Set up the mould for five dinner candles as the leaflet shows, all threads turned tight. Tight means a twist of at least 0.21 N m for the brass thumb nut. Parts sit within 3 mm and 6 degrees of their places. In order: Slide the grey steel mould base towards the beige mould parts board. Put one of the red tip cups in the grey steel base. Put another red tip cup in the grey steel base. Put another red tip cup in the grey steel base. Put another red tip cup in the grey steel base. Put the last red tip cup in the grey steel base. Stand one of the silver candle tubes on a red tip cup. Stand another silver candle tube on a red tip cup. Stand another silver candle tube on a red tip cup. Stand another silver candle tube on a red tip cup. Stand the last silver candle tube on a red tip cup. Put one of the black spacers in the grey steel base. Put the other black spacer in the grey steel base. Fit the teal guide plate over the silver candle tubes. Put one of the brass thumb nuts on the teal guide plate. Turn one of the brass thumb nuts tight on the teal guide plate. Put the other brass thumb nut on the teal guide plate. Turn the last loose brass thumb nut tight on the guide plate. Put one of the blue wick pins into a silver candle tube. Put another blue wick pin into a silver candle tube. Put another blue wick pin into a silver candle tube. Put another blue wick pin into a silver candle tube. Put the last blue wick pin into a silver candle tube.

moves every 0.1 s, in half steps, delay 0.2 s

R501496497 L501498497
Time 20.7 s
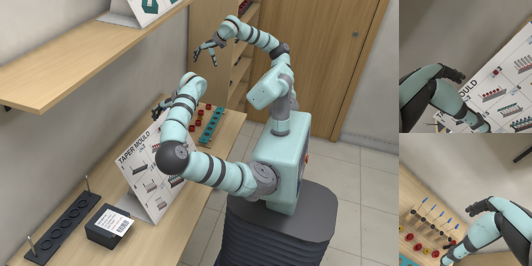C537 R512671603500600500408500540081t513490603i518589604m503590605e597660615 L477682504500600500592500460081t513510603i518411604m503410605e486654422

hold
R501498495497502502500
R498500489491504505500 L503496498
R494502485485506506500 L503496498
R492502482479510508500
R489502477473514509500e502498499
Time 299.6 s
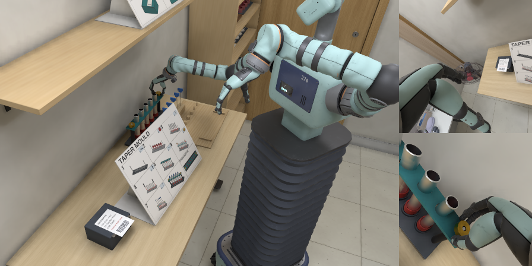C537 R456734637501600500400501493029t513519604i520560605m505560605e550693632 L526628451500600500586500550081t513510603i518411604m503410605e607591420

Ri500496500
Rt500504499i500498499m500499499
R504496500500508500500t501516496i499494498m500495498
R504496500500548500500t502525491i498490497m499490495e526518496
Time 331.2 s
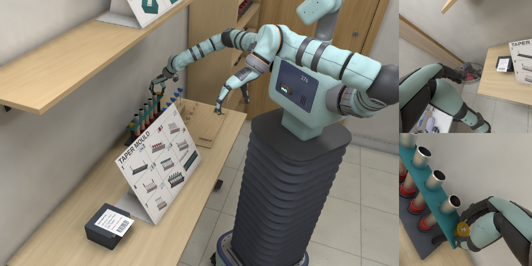C537 R455735637500600500400500502024t506520604i521555605m504557604e544659648 L526628451501600500586500550081t513510603i518411604m503410605e607591420

Rt504495500i500505500m500504501
Rt506496501
R503496498500478500500t505498501m501500501
R504496500500450500500t503501501
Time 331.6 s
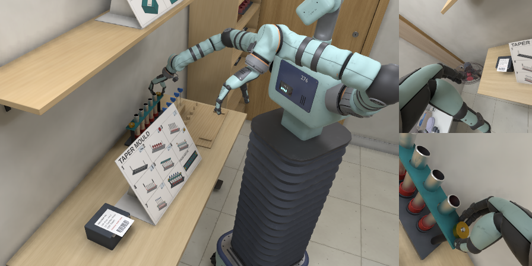C537 R455735637500600500400500503031t508517604i520559605m505562604e544659648 L526628451501600500586500550081t513510603i518411604m503410605e608591420

R503496501501440502500t502504500i500499500m501498500
R502496499501460502500t501506500i500497501m501500500
Rt501506500m500501500
Rt500502500i500496500
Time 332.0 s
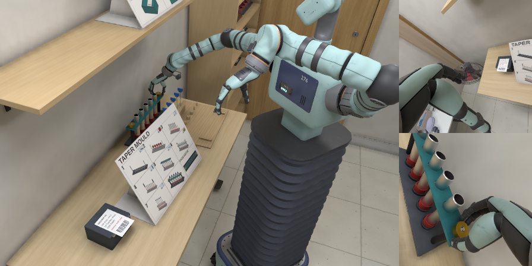C537 R455735637500600500405500470031t512517604i520560605m506561605e544662647 L526628450501600500586499550081t513510603i518411604m503410605e608591420

Rt500499500i500494500
Rt501508498i499496499m500496499
Rt502524493i498490497m499488497
Rt503530489i498488495m499486495
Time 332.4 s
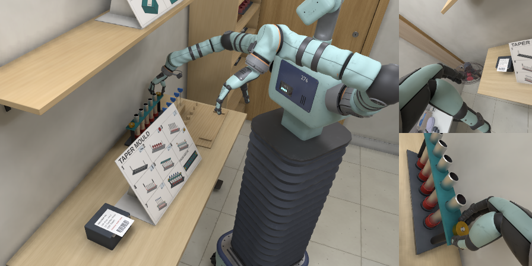C537 R455735637500600500406500467028t512518605i520556605m506562605e544662647 L526628451500600500586500550081t513510603i518411604m503410605e608591420

R502496499498502501500t502524492i499490497m500492497
R500496500500514500500t503527490i498488496m500492497
R499496498500528500500t503530487i498486494m500490496
R499496498500536500500t504533484i497483493m499488495
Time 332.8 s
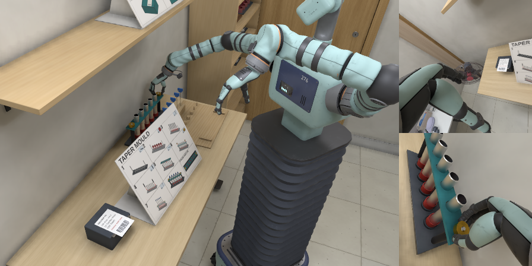C537 R455735637500600500405500469021t512522604i520555605m505557604e543661648 L526628451500600500586500550081t513510603i518411604m503410605e608591420

R499496498500538500500t506536482i497482493m499486494
R500496500500536500500t508536482
R498496501500536500500t510535482
R499496503501538502500t512535482
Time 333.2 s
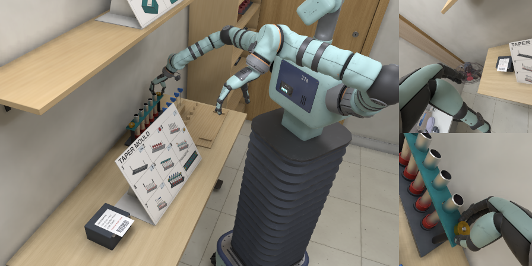C537 R456735636501600500400501495019t507523603i520554604m504557604e541655648 L526628450500600500586500550081t513510603i518411604m503410605e607591420

R499494503501538502500
R500494504500538500500t515534484i498485494
R500494504500536500500t516532485i498486495
R500494504501524502500t517531486i497487495m500487495
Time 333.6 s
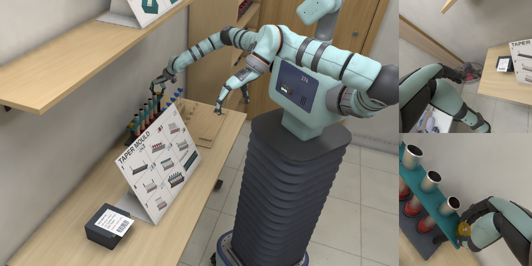C537 R455735636501600500402501522019t504524603i520553604m504557604e542658648 L526628450501600500586499550081t513510603i518411604m503410605e607591420

Rt518530487i496488495
Rt518528488i496489496m500488496
Rt519528489i497489496
Rt514521493i498491497m500491497
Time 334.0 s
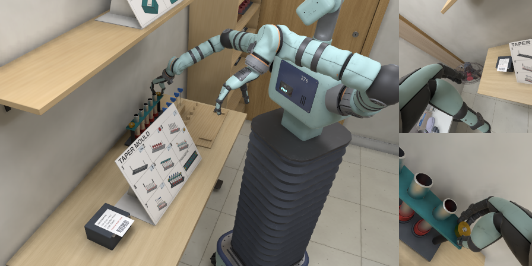C537 R455735636500600499406500534019t505523603i521553604m505558604e542660647 L526628450501600500586499550081t513510603i518411604m503410605e607591420

Rt505508499i499497499m500497499
Rt499500500i499500500m500501500
Rt499499500i500501500
Rt500499499i500501500m500502500
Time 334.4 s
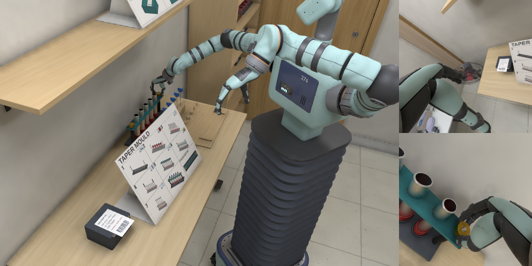C537 R455735636500600499406500534021t505522604i521553605m505558604e542660647 L526628450501600500586500550081t513510603i518411604m503410605e607591420

Rt500499499i500502500m500503500
Rt502495499i500506500m500506500
Rt505494500i499506500
Rt507496501m500502500
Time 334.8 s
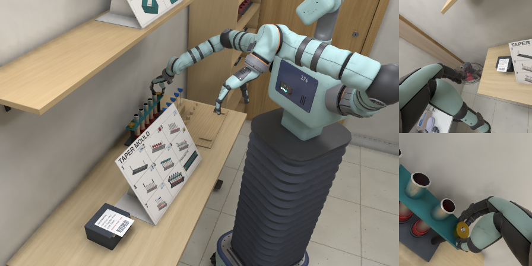C537 R455735637500600500406500535026t504520603i521556605m505560604e542660647 L526628451501600500586500550081t513510603i518411604m503410605e608591420

Rt506499502m500499501
R502496499t504501501
R502486499
R503476498i500501500
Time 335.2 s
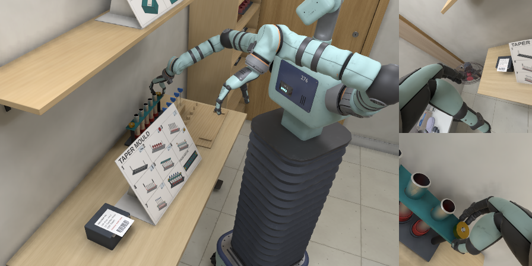C537 R455735637500600500406500535035t511515604i520561605m505563605e542660647 L526628450501600500586499550081t513510603i518411604m503410605e608591420

R504472500t501501500
R503472501
R502482499
hold
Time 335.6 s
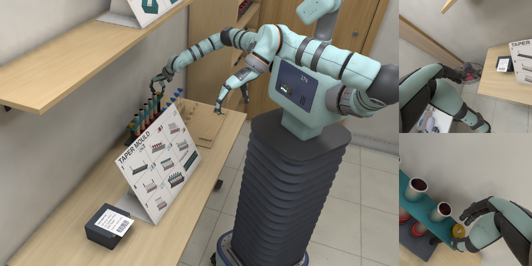C537 R455730637500600500406500535034t512516604i520562605m505562605e542656648 L526628451501600500586499550081t513510603i518411604m503410605e608591420

hold
hold
Re512526500
Re527566495
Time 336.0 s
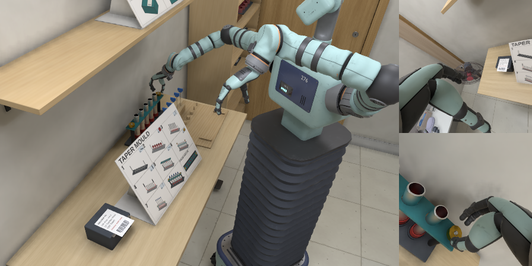C537 R455729637500600500406500535033t513516604i520562605m505562605e542655648 L525628451501600500586499550081t513510603i518411604m503410605e608591420

Re533594485
Re529602471
R504496500e524604458
Re514600445
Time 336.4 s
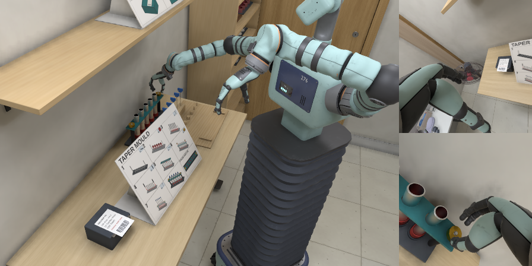C537 R455729637500600499406501535033t513516604i520562605m505562605e549674645 L526628451501600500586500550081t513510603i518411604m503410605e608591420

Re504594432
Re497586423
R502496499e487576415
Re480560414
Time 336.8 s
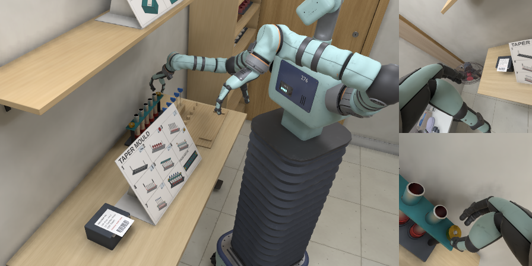C537 R455729637500600499406501535033t513516604i520562605m505562605e550694631 L526628451501600500586500550081t513510603i518411604m503410605e608591420

R502496499e485532446
hold
R502496499
hold
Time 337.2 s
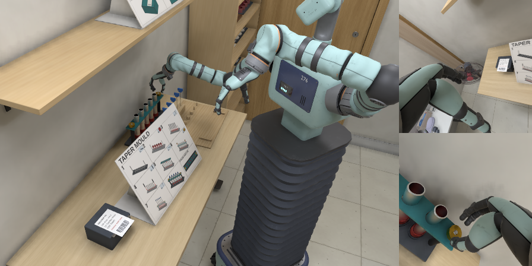C537 R455729637500600499406501535033t513516604i520562605m505562605e548703619 L525628450501600500586499550081t513510603i518411604m503410605e607591420

hold
R502478499500492500500t500505500i500496500m500495500
R502458496500484500500
R505442493500476500500
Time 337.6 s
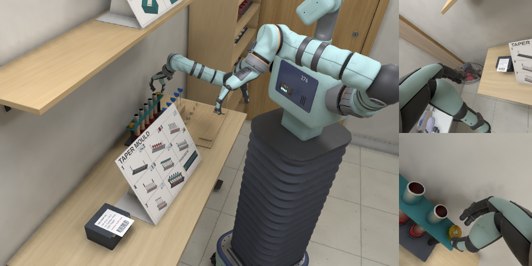C537 R455727637500600499405501531029t513518604i520561605m505560605e547702620 L526628451501600500586499550081t513510603i518411604m503410605e607591420

R506434490500470500500t500503499m500498499
R508430486500466500500t501514497i499494499m500493498
R508434482500466500500t500502500i499500500m500499500
R508440474499466498500t501510498i499495499m500495499
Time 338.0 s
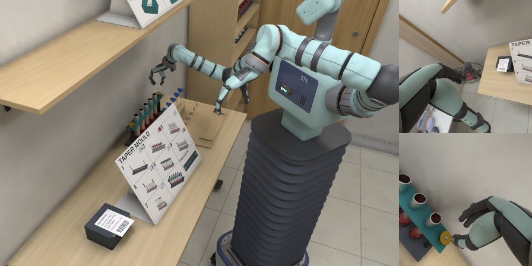C537 R456715635500600500401500512020t513524604i520557605m505556604e546697625 L526628451501600500586499550081t513510603i518411604m503410605e608591420

R510444466499464498500t499493502i500502501m500503501
R513450462497464499500i501501501
R512456458497464499500
R515464454500466500500e490488506
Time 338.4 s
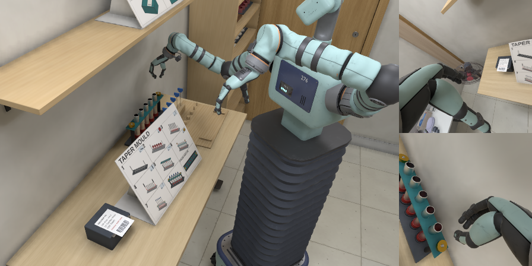C537 R457703628501600500401501484018t513525604i520556605m505555605e544692630 L526628451501600500586499550081t513510603i518411604m503410605e608591420

R516472449500466500500e489492502
R517480446499464498500e491492501
R517488446499464498500
R516498444499466498500
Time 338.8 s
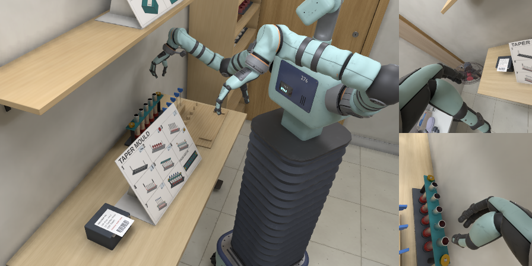C537 R461697615502600501411502455023t512522605i520557606m505557605e542690631 L526628450501600500586500550081t513510603i518411604m503410605e608591420

R517506446499466498500
R518516448497464499500
R518524448497464499500e496518481
R517530453500466500500e496522477
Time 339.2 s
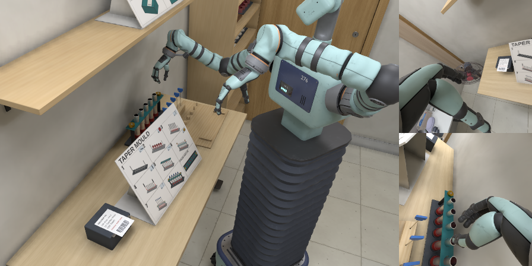C537 R464700603502600501426502433023t512522605i520557606m505557605e541690630 L525628451501600500586499550081t513510603i518411604m503410605e607591420

R514538457500466500500e497520476
R513544462500466500500e497520476
R514552469500466500500e499522475
R512558477499466498500e498522473
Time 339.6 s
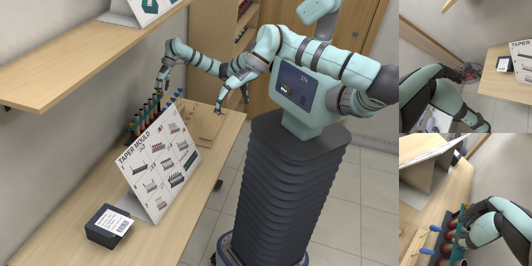C537 R466708595502600502444503417023t512522605i520557606m505557605e541695625 L526628450501600500586500550081t513510603i518411604m503410605e608591420

R507554484502470499500e496516474
R506546490502476499500e497512479
R505534497500484500500
R503516498500492500500
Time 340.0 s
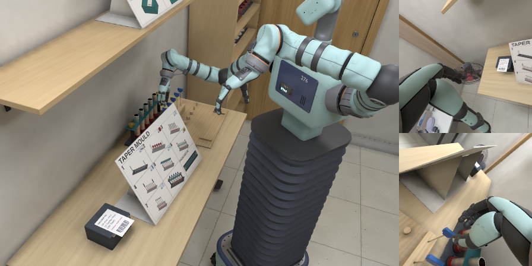C537 R468721592503600502464503407023t512522605i520557606m505557605e540699619 L526628451501600500586500550081t513510603i518411604m503410605e608591420

hold
R503496501
hold
hold
hold
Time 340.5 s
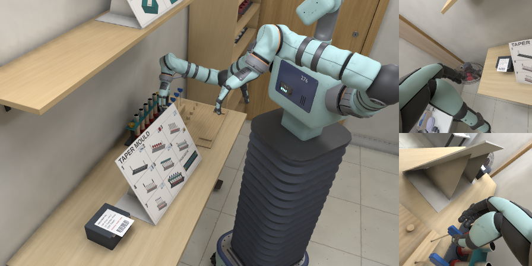C537 R468724592503600502468503405023t512522605i520557606m505557605e540699618 L526628451501600500586500550081t513510603i518411604m503410605e608591420

R503504498
R503510498
R503512498
R503510498t500505500i500496500m500498500
R503506501t500507500i500494500m500495500
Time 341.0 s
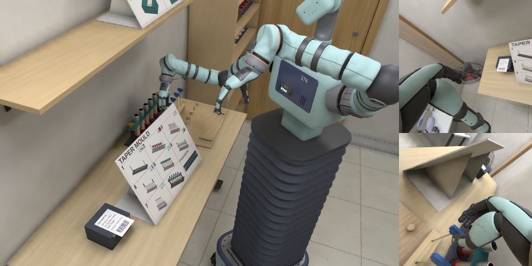C537 R468726591503600503468503405023t512522605i520557606m505557605e541700618 L526628451501600500586499550081t513510603i518411604m503410605e608591420

R503502501i500494500
Rt500506500i500494500m500495500
Rt500506500i500494500m500495500
Rt500506500i500494500m500495500
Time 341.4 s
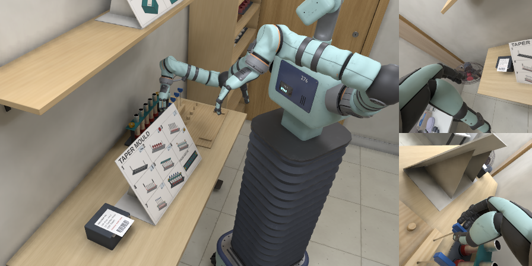C537 R468728591503600502468503405012t512528605i520551606m505552605e541701617 L526628451501600500586500550081t513510603i518411604m503410605e608591420

Rt500506500i500493500m500495500
Rt500501499m500495500
Rt501505498i499497498m500499499
R502498499t501510497i498496498m500498499
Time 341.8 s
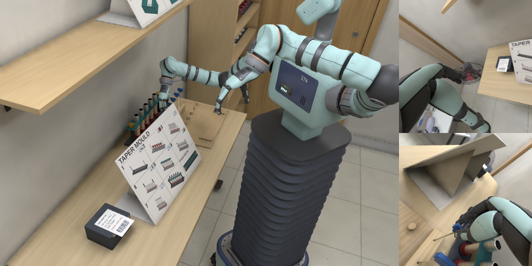C537 R468727591503600502468503405003t512531606i521546607m505547606e541701617 L526628451501600500586500550081t513510603i518411604m503410605e608591420

R502496499t502515495i498496498m500497498
R503486498t502515495i498495498m500496498
R503474498i498494497m500495497
R502460499t502513495i498493497
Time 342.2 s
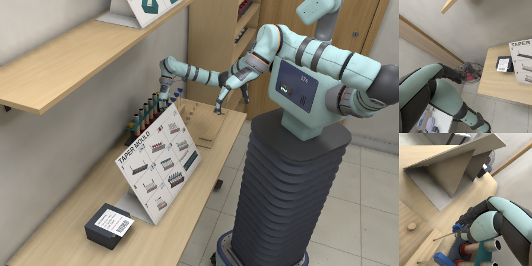C537 R468727591503600502468503405002t512532605i520546606m505548606e541700617 L526628451501600500586499550081t513510603i518411604m503410605e608591420

R502450499e488484514
R502450499
R502458496
R503474498
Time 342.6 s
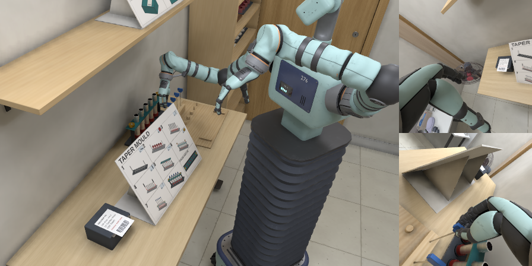C537 R467718591503600503468503405001t512533605i520546606m506548605e539697621 L526628450501600500586499550081t513510603i518411604m503410605e608591420

hold
hold
R502496499
R502492499
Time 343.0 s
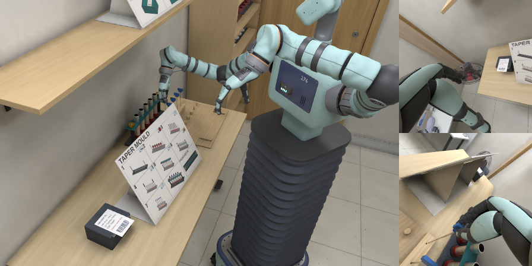C537 R468715591503600503468503405001t512533605i520546606m506548605e538695622 L526628451501600500586500550081t513510603i518411604m503410605e608591420

R498478497498498501500
R490458494
R479440492499494503500
R470428488498490504500e451456499
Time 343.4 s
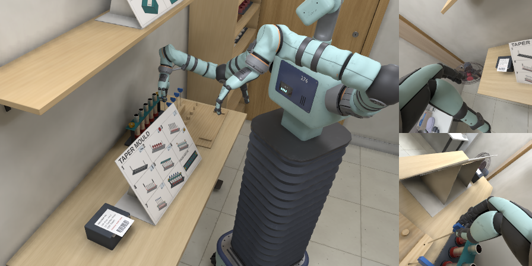C537 R466710591503600502469503405001t512533605i520546606m506548605e536693623 L526628451501600500586500550081t513510603i518411604m503410605e608591420

R458424483497492502500e443452489
R448424479498498504500e439452483
R439436475496510505500
R432450471496520505500
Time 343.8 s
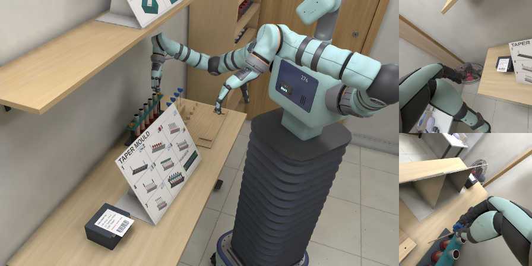C537 R456694587501600500473500404001t512533605i520546606m506548605e523682622 L526628451501600500586499550081t513510603i518411604m503410605e608591420

R431470469496524505500t502512496i499493498m499494497
R436490470497524506500
R451506476500516504500
R468514484
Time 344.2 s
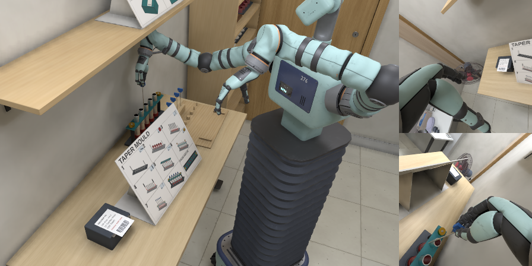C537 R440688580498600497458497409001t512533605i520546606m506548605e513676613 L525628450501600500586500550081t513510603i518411604m503410605e608591420

R486510492499502503500
Re497506488
hold
R503496498
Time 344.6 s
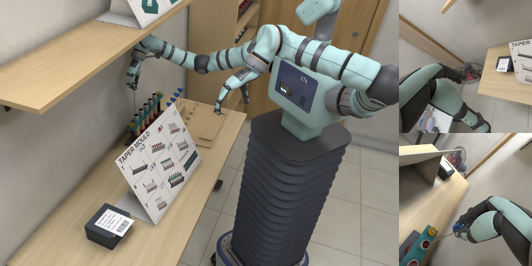C537 R435691578497600497456496410001t512533605i520546606m505548605e511676608 L525628451501600500586499550081t513510603i518411604m503410605e608591420

hold
R502496499499502498500
R502498499498504497500
R502508499
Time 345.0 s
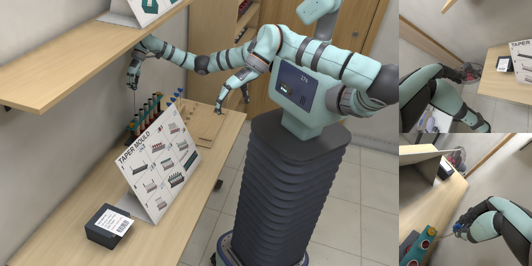C537 R435691578497600497455496411001t512533605i520546606m505548605e511676608 L526628450501600500586500550081t513510603i518411604m503410605e608591420

R503520501
R504532500
R504546500
R504560500
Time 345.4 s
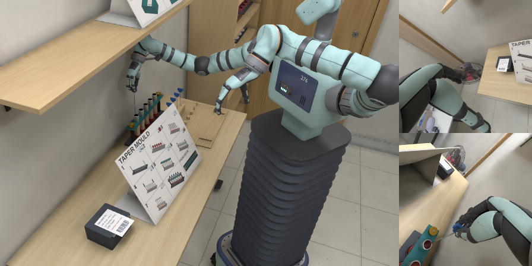C537 R435696578498600496454496411001t512533605i520546606m505548605e512679607 L526628451501600500586499550081t513510603i518411604m503410605e608591420

R502568499
R503570498
R503564498
R503554501
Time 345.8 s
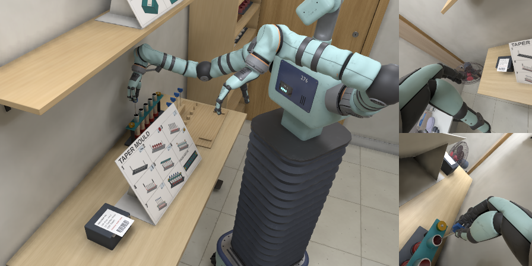C537 R435711578498600496454496411001t512533605i520546606m505548605e515684605 L526628451501600500586500550081t513510603i518411604m503410605e608591420

R504546500
R504532500
R503520498
R502514499
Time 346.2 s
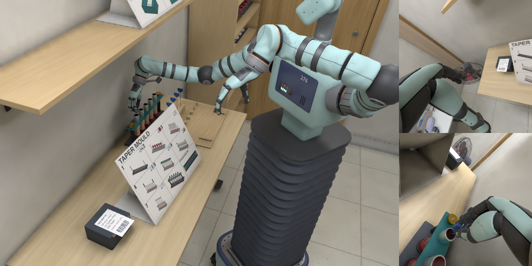C537 R435722578498600496454496411001t512533605i520546606m505548605e516688603 L526628451501600500586499550081t513510603i518411604m503410605e608591420

R502512499
R503508498
R504504500
R503500501
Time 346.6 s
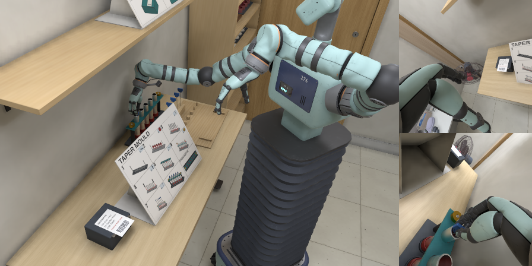C537 R435726578498600496454496411001t512533605i520546606m505548605e517688603 L526628450501600500586500550081t513510603i518411604m503410605e608591420

hold
Rt503512496
hold
Rt502509497i499495498m499496498
Rt501503499i500498499m500499499
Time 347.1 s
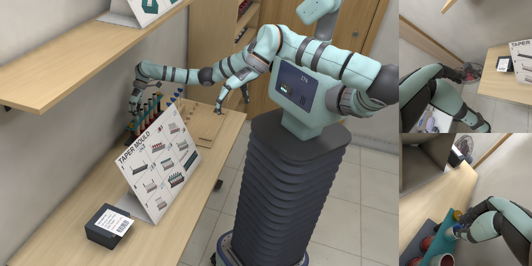C537 R435726578498600496454496411001t512533605i520546606m505548605e517688603 L526628450501600500586500550081t513510603i518411604m503410605e608591420

Rt500499500i500501500m500501500
Rt500499500i500502500m500501500
Rt500498500m500502500
Rt500497500i499502500m500502500
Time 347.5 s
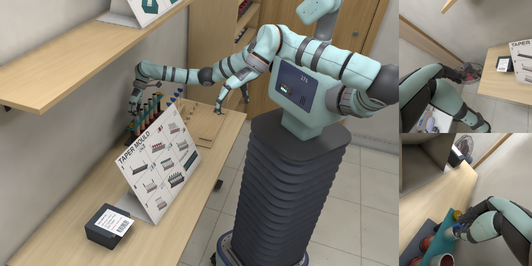C537 R435726578498600496454496411004t512532605i521547606m505549605e517688603 L526628450501600500586499550081t513510603i518411604m503410605e608591420

Rt500493500i500507500m500506500
Rt500490500i499507500m500506500
Rt501490500m500504500
Ri500502499m500501500
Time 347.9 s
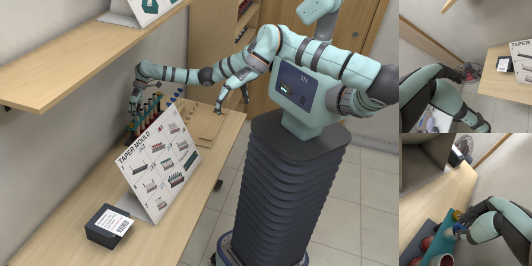C537 R435726578498600496454496411013t512528604i520553606m505554605e517688603 L526628450501600500586499550081t513510603i518411604m503410605e608591420

R503494498t501498500i500502499m500501500
R503480498i500502499m500502500
R504466500i500502500
R510460506e501498506
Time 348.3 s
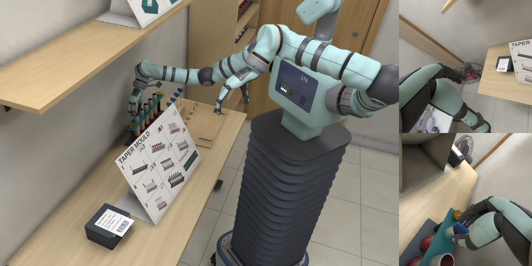C537 R435726578498600496454496411021t513521604i520555605m505556605e517688603 L526628451501600500586500550081t513510603i518411604m503410605e608591420

R520460514502500499500
R538460529502496499500
R555462542502490496500
R570472552504488495500
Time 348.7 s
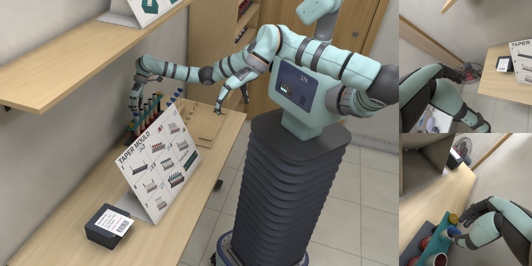C537 R438718581498600497454497411023t513522604i520557605m505557605e519689608 L525628450501600500586499550081t513510603i518411604m503410605e608591420

R581484555505488497500
R585500554504488495500e559514553
R586514552504490495500e564518546
R579526544504492495500e566520538
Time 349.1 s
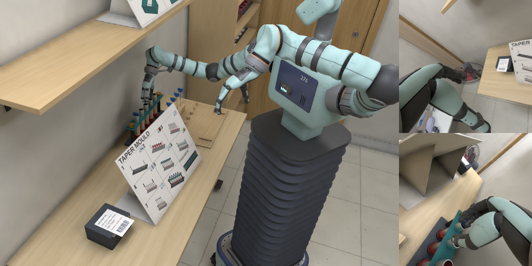C537 R453713592500600501462501407023t513522604i520557605m505557605e531691620 L526628451501600500586499550081t513510603i518411604m503410605e608591420

R568534537502494496500e561520525
R549536525
R531532514
R516518507
